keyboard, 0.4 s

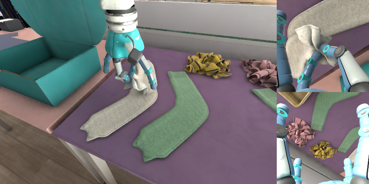R 469 -84 159, 0 100 0, -93 0 37, 126, tips 0 -73 123, 72 0 123, 0 72 123, -72 0 123. L -29 190 270, 2 100 6, -47 6 -88, 1, tips 0 4 123, 75 0 122, 0 -11 122, -75 0 122. Base. Head 22 42. Camera 1090, 0 67 74, 100 0 0

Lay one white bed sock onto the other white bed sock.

L> a22 f26 s18 k2 j1 x1
